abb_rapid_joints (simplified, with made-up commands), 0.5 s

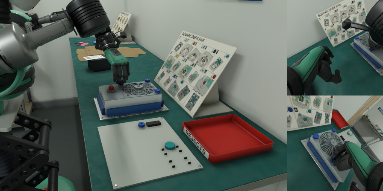R joints 126 -2 -110 87 94 -103 147, 483 37 91, 1 1 -100, 42 -91 -1, 5, tips 7 40 122, 22 56 124, 4 62 125, -12 55 122, -28 57 109. L joints 110 89 -81 129 91 -63 42, 464 244 170, -3 -30 -95, -100 10 0, 31, tips 16 -15 107, 16 -78 107, 6 -43 74, -10 -40 66, -22 -39 59. Torso joints 164. Base. Camera 288 -856 433, 29 86 -42, 95 -31 2
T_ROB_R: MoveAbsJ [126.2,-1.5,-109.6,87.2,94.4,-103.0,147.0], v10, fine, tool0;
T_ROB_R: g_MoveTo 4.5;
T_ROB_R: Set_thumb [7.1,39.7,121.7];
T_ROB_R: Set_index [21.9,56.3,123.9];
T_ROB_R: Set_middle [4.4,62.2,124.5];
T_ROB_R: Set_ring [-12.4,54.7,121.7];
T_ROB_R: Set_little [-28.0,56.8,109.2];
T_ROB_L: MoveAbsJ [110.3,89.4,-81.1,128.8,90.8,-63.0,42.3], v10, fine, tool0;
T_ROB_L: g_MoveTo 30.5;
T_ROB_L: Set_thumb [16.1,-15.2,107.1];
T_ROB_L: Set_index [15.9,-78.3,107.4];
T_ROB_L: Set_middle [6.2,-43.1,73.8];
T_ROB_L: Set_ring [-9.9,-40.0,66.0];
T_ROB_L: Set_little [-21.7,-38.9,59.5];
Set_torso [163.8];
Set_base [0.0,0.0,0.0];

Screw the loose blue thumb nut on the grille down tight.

T_ROB_R: MoveAbsJ [115.5,-4.8,-102.7,74.2,95.4,-115.8,163.2], v150, fine, tool0;
T_ROB_R: g_MoveTo 0.0;
T_ROB_R: Set_thumb [16.9,56.7,114.9];
T_ROB_R: Set_index [20.2,48.1,120.8];
T_ROB_R: Set_middle [4.2,54.6,123.3];
T_ROB_R: Set_ring [-12.5,54.6,121.7];
T_ROB_L: MoveAbsJ [110.4,89.3,-81.1,128.7,90.9,-63.1,42.2], v10, fine, tool0;
T_ROB_L: g_MoveTo 30.4;
T_ROB_L: Set_thumb [15.4,-15.1,107.4];
T_ROB_L: Set_index [15.8,-78.2,107.4];
T_ROB_L: Set_middle [6.2,-43.3,73.6];
T_ROB_L: Set_ring [-9.9,-40.0,66.1];
T_ROB_L: Set_little [-21.5,-38.9,59.5];
Set_base [-0.1,-0.1,0.0];
